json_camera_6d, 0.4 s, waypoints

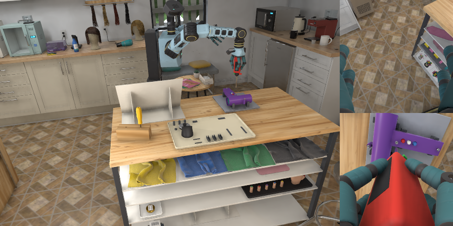R 447 -303 1642, 6 88 47, -41 -41 82, 18, tips 19 -17 130, 19 18 130, -19 18 130, -19 -17 130. L 449 -640 2204, 77 64 -2, -39 45 -81, 112, tips 19 66 131, 19 -66 131, -19 -66 131, -19 66 131. Base. Camera 793, -6 -89 -46
{"right": {"position": [0.447, -0.303, 1.642], "rotation": [-0.912, 0.239, -0.333, -0.405, -0.408, 0.818], "gripper": 0.018, "thumb": [0.019, -0.017, 0.130], "index": [0.019, 0.018, 0.130], "middle": [-0.019, 0.018, 0.130], "ring": [-0.019, -0.017, 0.130]}, "left": {"position": [0.449, -0.640, 2.204], "rotation": [0.508, -0.625, -0.593, -0.390, 0.446, -0.805], "gripper": 0.112, "thumb": [0.019, 0.066, 0.131], "index": [0.019, -0.066, 0.131], "middle": [-0.019, -0.066, 0.131], "ring": [-0.019, 0.066, 0.131]}, "base": [0.000, 0.000, 0.000]}

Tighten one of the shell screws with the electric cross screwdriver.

{"right": {"position": [0.450, -0.302, 1.642], "rotation": [-0.912, 0.237, -0.334, -0.406, -0.410, 0.817], "gripper": 0.003, "thumb": [0.017, 0.008, 0.117], "index": [0.021, -0.022, 0.102], "middle": [-0.017, -0.023, 0.102], "ring": [-0.017, 0.024, 0.101]}, "left": {"position": [0.452, -0.639, 2.205], "rotation": [0.510, -0.625, -0.592, -0.390, 0.445, -0.806], "gripper": 0.112, "thumb": [0.019, 0.066, 0.131], "index": [0.019, -0.066, 0.131], "middle": [-0.019, -0.066, 0.131], "ring": [-0.019, 0.066, 0.131]}, "base": [0.000, 0.000, 0.000]}
